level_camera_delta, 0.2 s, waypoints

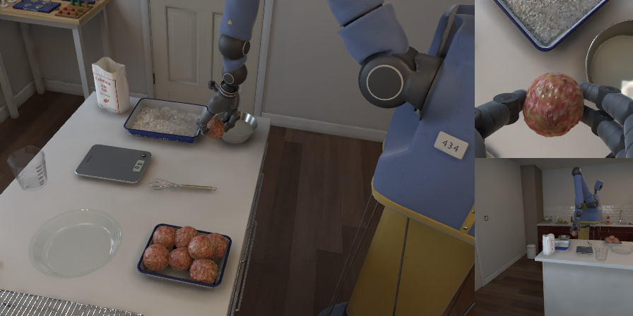R -24 864 1240, -20 95 25, 80 1 60, 57, tips 0 -41 177, 15 39 178, -15 38 178. Base. Camera 1890, 4 62 78, 100 -6 0

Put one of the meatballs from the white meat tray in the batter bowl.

R563507621524529512485t500503500i500499500m500497499 B500500500
